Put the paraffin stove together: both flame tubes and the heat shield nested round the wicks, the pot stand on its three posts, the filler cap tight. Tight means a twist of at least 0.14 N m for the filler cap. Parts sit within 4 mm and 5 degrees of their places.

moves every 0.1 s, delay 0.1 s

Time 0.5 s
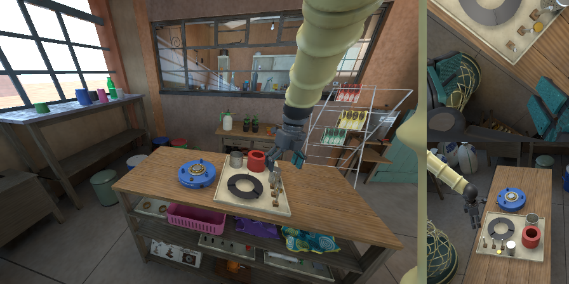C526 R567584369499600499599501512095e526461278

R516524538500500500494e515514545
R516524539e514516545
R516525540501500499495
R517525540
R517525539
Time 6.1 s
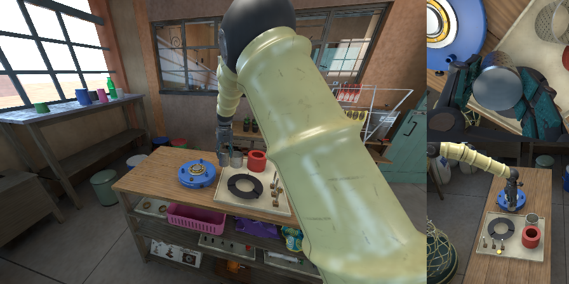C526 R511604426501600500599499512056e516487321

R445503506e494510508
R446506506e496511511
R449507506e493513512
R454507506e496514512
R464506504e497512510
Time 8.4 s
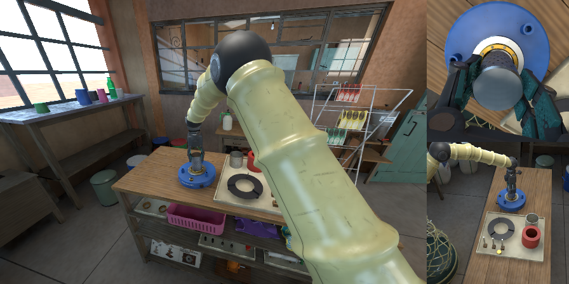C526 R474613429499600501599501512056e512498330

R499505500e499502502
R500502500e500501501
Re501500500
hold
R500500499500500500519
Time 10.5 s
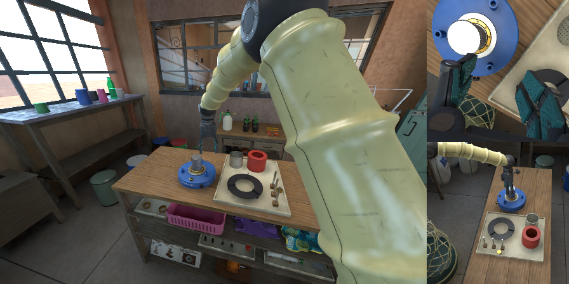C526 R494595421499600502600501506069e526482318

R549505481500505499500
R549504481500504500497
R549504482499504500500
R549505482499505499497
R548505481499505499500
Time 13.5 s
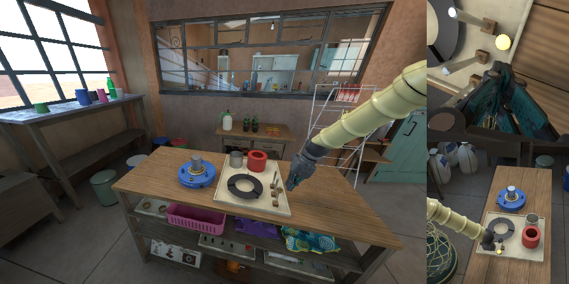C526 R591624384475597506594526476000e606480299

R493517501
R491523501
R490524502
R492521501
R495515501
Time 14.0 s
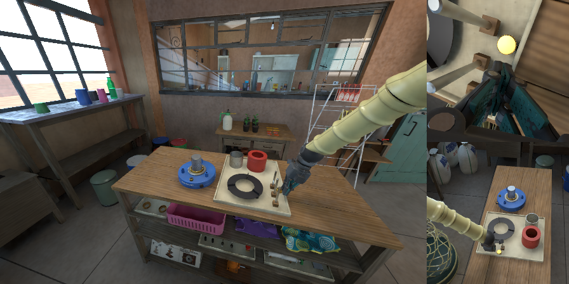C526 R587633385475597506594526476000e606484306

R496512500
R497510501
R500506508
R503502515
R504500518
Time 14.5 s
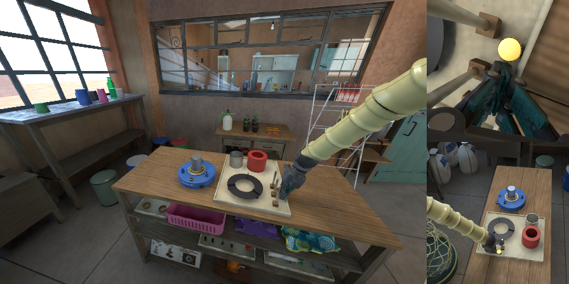C526 R586640387475597506594526476000e606488311

R505500519
R505499519e504509507
R504499519
R504500519
R504500519
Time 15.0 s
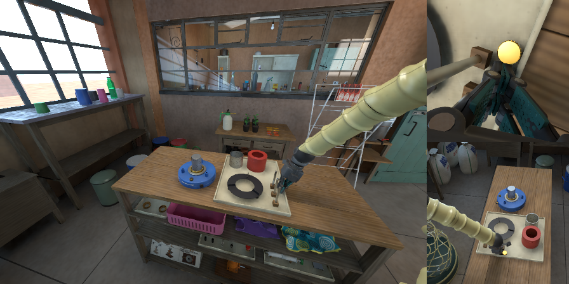C526 R589639397475597506593526476000e607492315

R504499518
R504498514
R505489508501499500500
R505480502501497499500
R504480502502492498500
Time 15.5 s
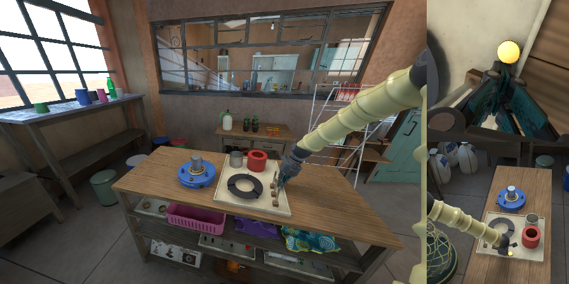C526 R591638405475597506594526476000e607495318

R503487507504486498500
R502493511504483498500
R503495511504482497514
R501495508504482496510
R499495506503482496513
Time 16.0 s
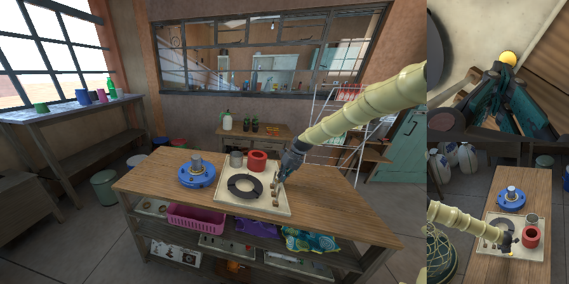C526 R593631409477597506597523502000e609494316

R498498505503482496500
R498500504503482496506
R498499504502482496500
R498499503502482496503
R497499503502482496500
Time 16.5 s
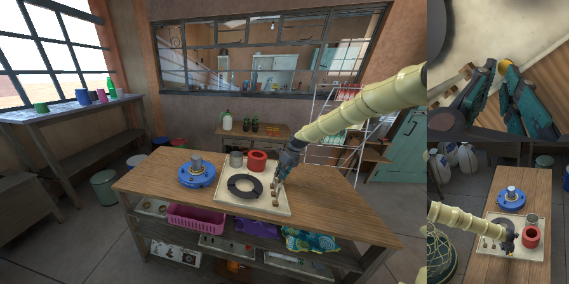C526 R593630412482598504592515536017e610496317

R497500503502482496504
R498500502502482496500
R497500502502482496503
R497499502501482496500
R497500502501482496504
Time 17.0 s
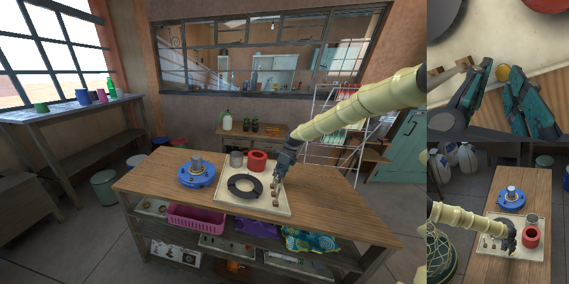C526 R592630413489599503575507566028e611497319

R497500502501482496500
R497500502501482496503
R498500503500482496500
R498500503500482497504
R497499503500483497500
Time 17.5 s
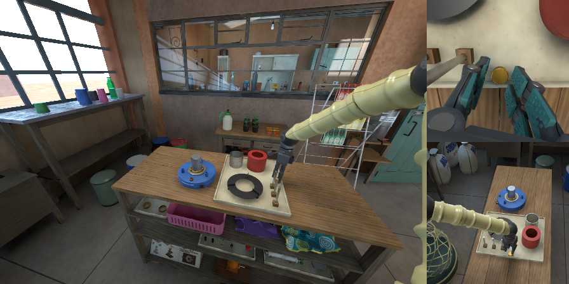C526 R591630415495600501549501587035e610499320

R498499502500485497500
R497499501499488497500
R498500501499492498500
R499500500500496499500
hold
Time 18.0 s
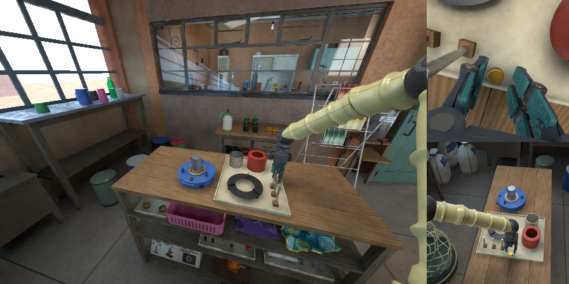C526 R590630416500600500526500597039e610500322

hold
hold
R500509500
R502517500
R502520500e504511508
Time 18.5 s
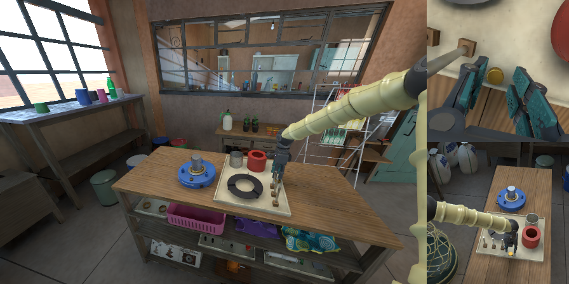C526 R590633416500600500525500597039e610502324

R500517500
R499512499
R499506499
hold
hold
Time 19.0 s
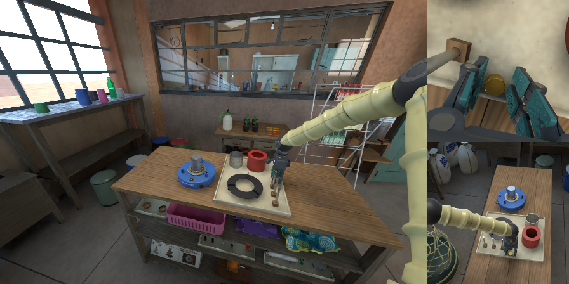C526 R590640415500600500525500597039e611505326

R500499500500500500479
hold
hold
hold
R499498500
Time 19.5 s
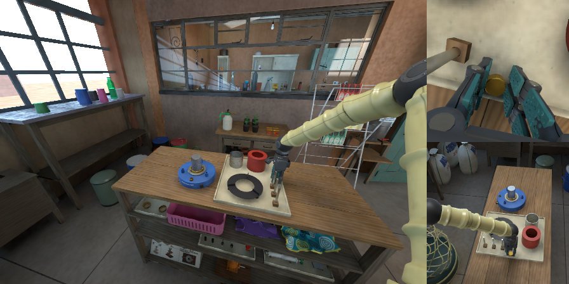C526 R590640416500600500525500597028e611505326

R499490500
R499482500
R499479499
R499482499
R500490500
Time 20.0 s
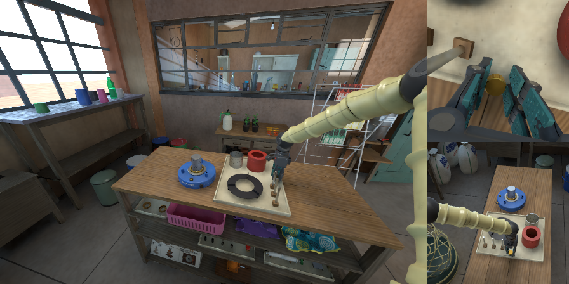C526 R590634416500600500525500597028e611502323

hold
hold
hold
R499487500
R498474500
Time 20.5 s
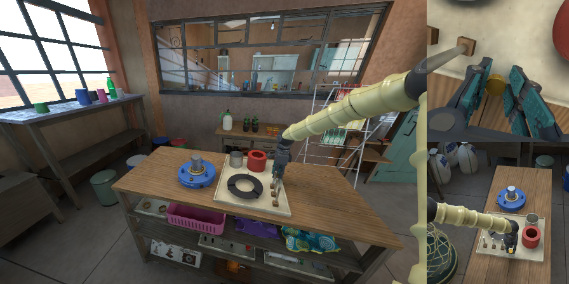C526 R590631416500600500525500597028e611501322

R494461499500497500500
R487454498500493500500
R473458497500486500500
R459468495500479500500
R451483495499474499500e493496501
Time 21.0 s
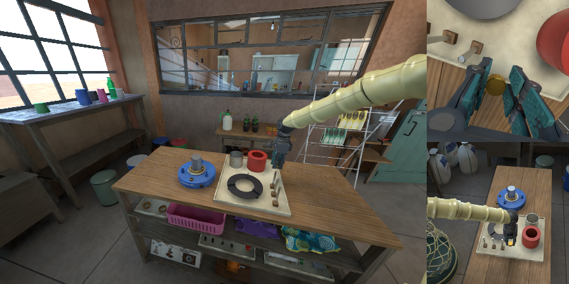C526 R584612415500600501513499599028e610493314

R447494495499472500500
R445501495499471501500
R444502495500471501500
R444502494500471500500
R444503493500471500500
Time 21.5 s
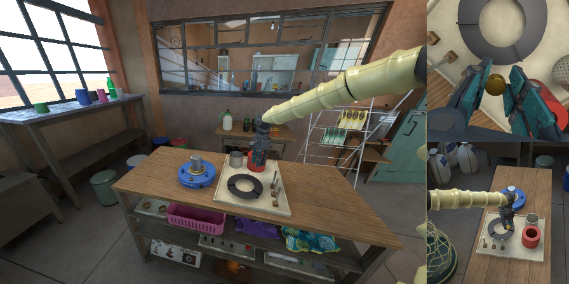C526 R556608412500600500462500593028e604493318

R444503494500470501500
R445503495500470501500
R445503495500471501500e484510518
R445503494500471501500e483511518
R445504494500471501500e479511519
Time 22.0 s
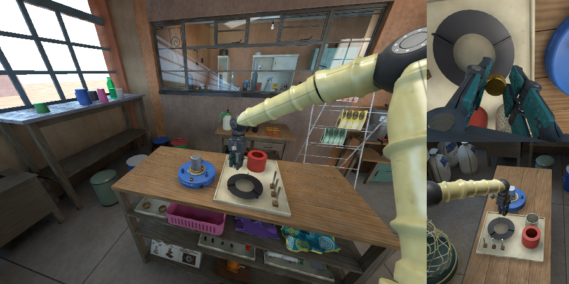C526 R526610409501600500419501558028e594496327

R445506494500471501500e476512520
R445509494500471500500e474513521
R446512494500472500500
R447513495500472501500
R447514495500472501500
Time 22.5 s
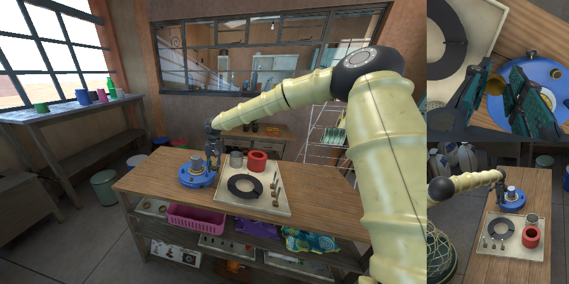C526 R494615406501600500400501502028e577504341

R450515495500473501500
R454514495501476500500
R465511496501482501500
R477507497500488501500
R490503498500494501500
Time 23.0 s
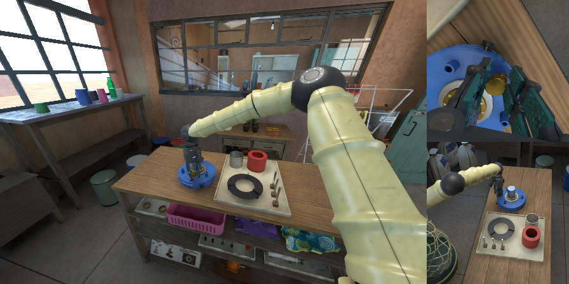C526 R472621404501600500407500462028e564511347

R498501500500498500500
R500499500
hold
R500501500
R501507500e503506503
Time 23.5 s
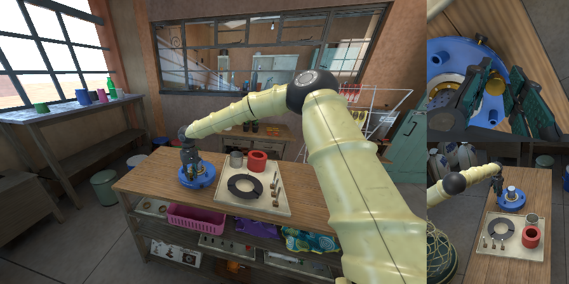C526 R469622403500600500410500457028e562512349

R503513501
R502514501
R501510500
R500506499
hold
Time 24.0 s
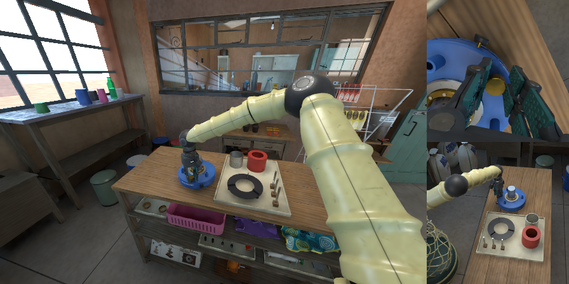C526 R470628404500600500410500457028e563515350

hold
R498501499500514500500
R497501499500530500500
R496501499500543500500
R495501499500550500500
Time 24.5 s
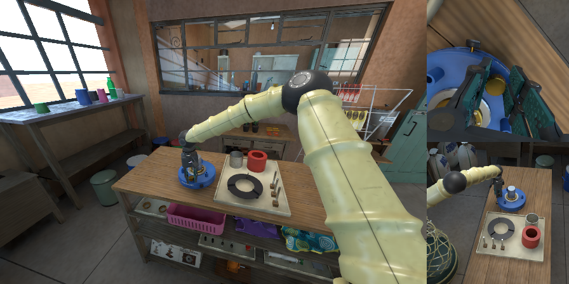C526 R469628404500600500401500485028e560513349

R495501500500553500500
R495501501501554501500
R496501502501554500500
R496500503500554500500e469486486
R497500504500555500500e469487485
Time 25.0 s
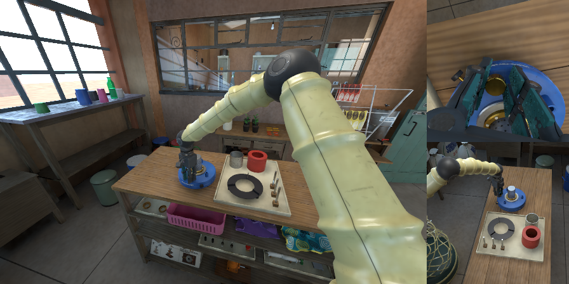C526 R466628405500600500442500582028e541501341

R498500504501554500500
R499500504501554500500
R500500504501554500500
R502500504501554500500
R502499504500554500500
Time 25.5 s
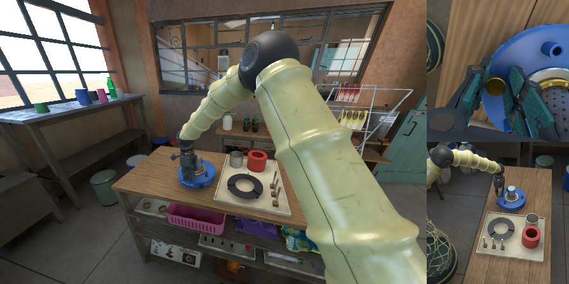C526 R465628407499600500530500595028e527497334

R503499503500554499500
R504499502500553499500
R504499501500551500500
R504499501500549500500e473500486
R504499500500547500500e485500492
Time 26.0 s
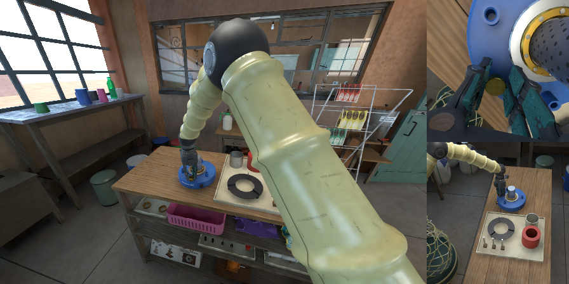C526 R467628409499600500596500527028e509495325

R504499499500546500500e496499497
R504499498500547500500e501498499
R504499498500547500500e502498499
R504499497500547501500e503498499
R503498496500547501500e502497498
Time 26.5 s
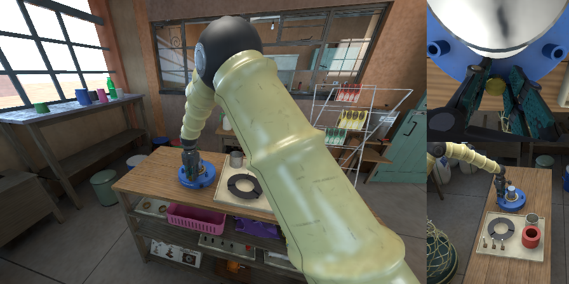C526 R470629409500600500577500436028e506494323

R503498496500547501500e501497497
R502499496501546501500e506496500
R501498496501545501500e505496499
R500498496500541501500e500497497
R500498497500532501500e503497498
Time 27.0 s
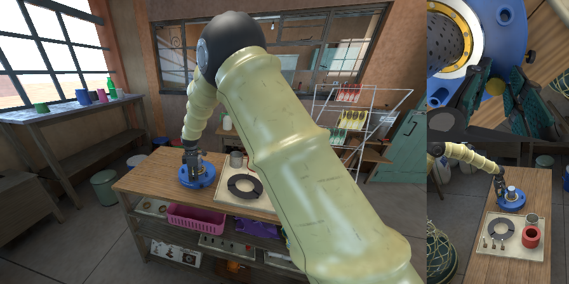C526 R471629407500600500511500401028e506493322

R500498498501521500500e507498501
R500498499500510500500
hold
hold
R500499500501500501515
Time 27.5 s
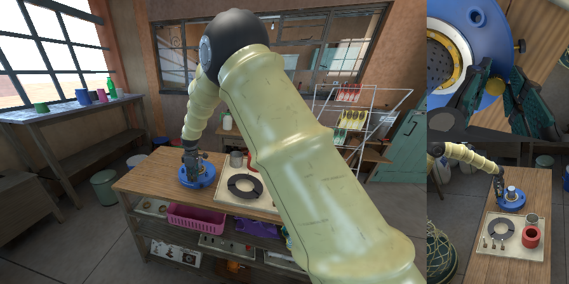C526 R471629406501600499484499401028e508492322

R500499500501500501512
R500499500500500500500
hold
R499500500
R495500500
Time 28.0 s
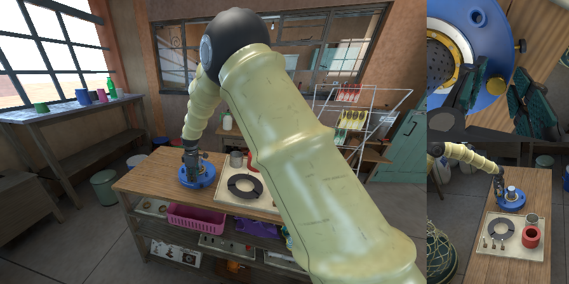C526 R471628406500600500484500401040e508492322

R490500500500498500500e504502505
R492501500500484500500e519502513
R498500500500467500500e524501514
R501500500500456500500
R499500500500450499500
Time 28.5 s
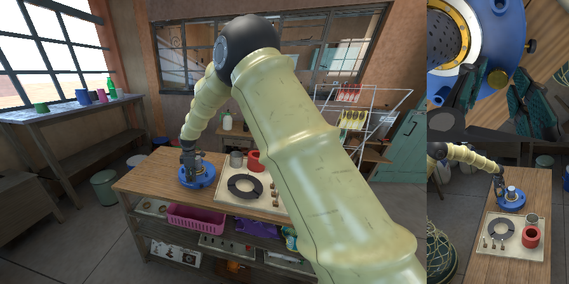C526 R468629406500600500517500401040e513493326

R499500500500448499500
R500500500499448500500e537508519
R501500499499447500500
R500500500500447500500
R499501499500448500500e533514518
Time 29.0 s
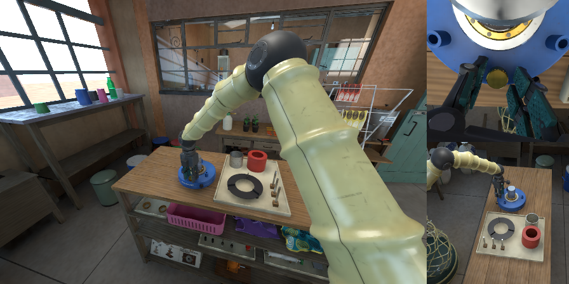C526 R468628406500600500595500469040e534498336

R499500499500448499500
R500501500500447499500e531518518
R500500500499447500500
R500501500499448500500
R500500500500448500500e525519514
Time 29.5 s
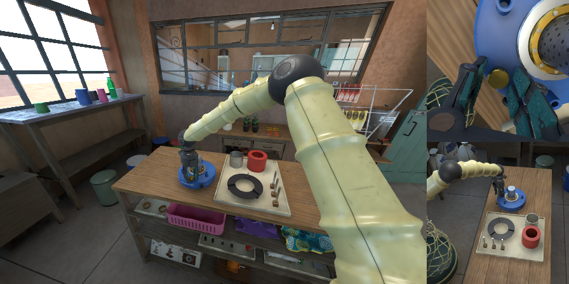C526 R468628406500600500578500563040e550507345

R499500499500447500500
R500500499500447500500e523521513
R500501500500448500500
R499501500500448499500e519522512
R499500500500447499500
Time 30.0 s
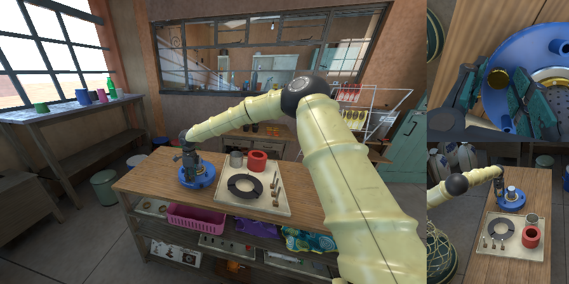C526 R468628406500600500500500600040e560515351

R500500500500447500500
R500500499500447500500e515520509
R499500499500448500500
R499500500500448500500e512520508
R500500500500447499500
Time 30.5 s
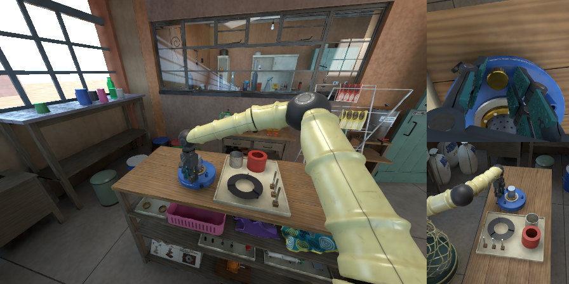C526 R468628406500600500416500554040e569526356

R500500500500447499500e510519506
R500500499500448500500
R500501499499455500500
R500500500500464500500e505512504
R499500500500476500500
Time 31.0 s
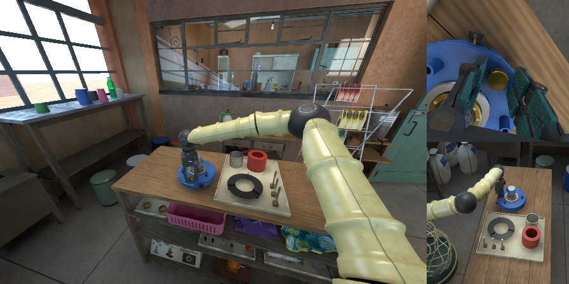C526 R468628406500600500406500466040e574535359

R500500500500486500500
R499500500500494500500
R499499499500498500500
hold
R500500500500500500478
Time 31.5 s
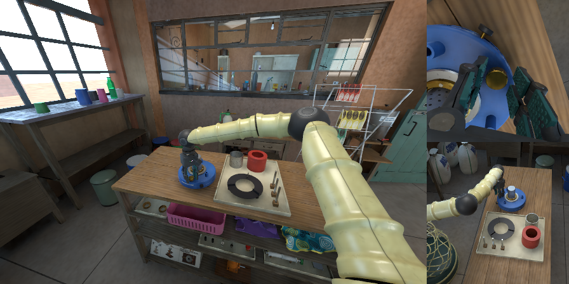C526 R468628406500600500414500449040e575538359

R500500500
hold
hold
R499500499500502500500
R499500499500513500500
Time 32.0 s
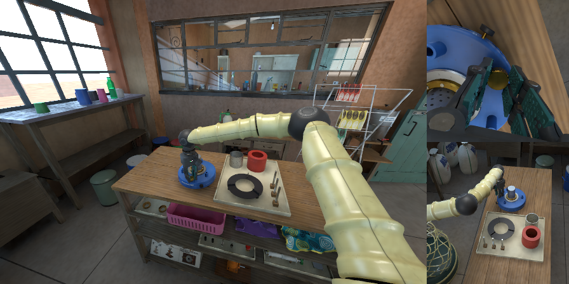C526 R468628406500600500414500449026e575538359

R499500499500528500500e497493498
R499500499500540500500
R499500499500548500500e493486496
R499500499500552500500
R499499499500553500500e491483494
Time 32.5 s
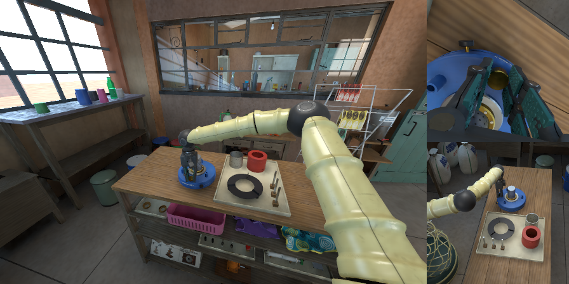C526 R468628406500600500401500512026e572533358

R500499499500554501500
R500499499500554501500e489481492
R500499499500555500500
R500499499500555500500e485480491
R500499499501555500500
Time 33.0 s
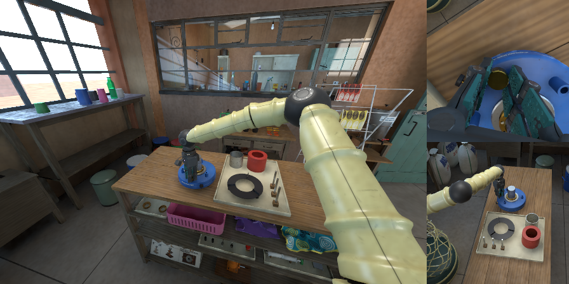C526 R468628406499600500468500595026e565521353

R500499499500555500500e482479490
R500499499500555500500
R500498499500555500500e479478488
R500498499500555500500
R500498499500555500500e475479485
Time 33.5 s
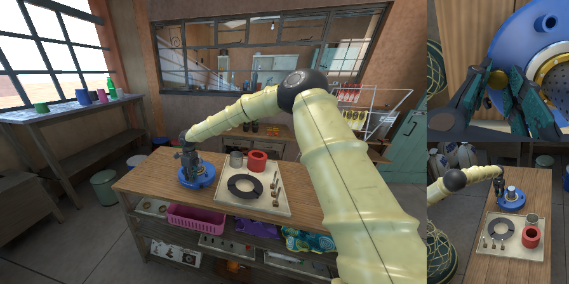C526 R468629406499600500565500576026e554510347

R500498499500555500500
R500498499500555500500e472481484
R500498499500555500500
R500497499500555500500
R500497499500555500500e468484482
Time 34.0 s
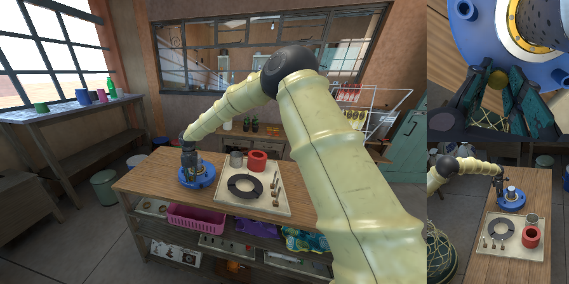C526 R468629406500600500599500483026e538499338

R500497499500555500500
R500497499500555500500
R500497499500555500500e465489480
R500496499501555500500
R500496499501555500500e464493479
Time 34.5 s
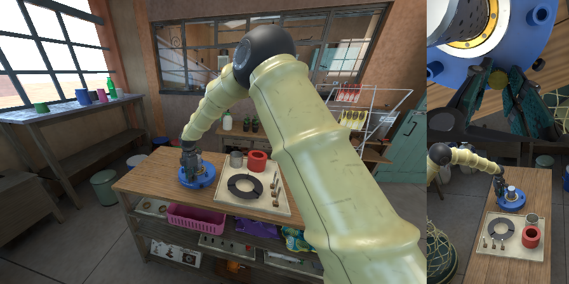C526 R468629406500600499545500411026e523495331

R500496500501545500500
R500496500501532500500
R500496500501518500500
R500496500501507500500
hold
